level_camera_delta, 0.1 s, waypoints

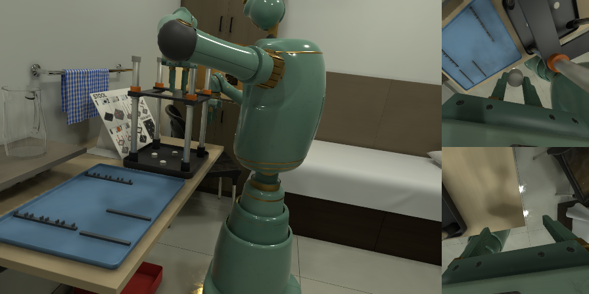R -12 332 1549, 0 100 0, 19 0 98, 110. L -133 121 1004, 0 100 0, 82 0 57, 31. Base. Camera 1231, 3 29 96, 99 -11 0

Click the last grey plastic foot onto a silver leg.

R500500500500500500500 L492402504499507500470 B500500500
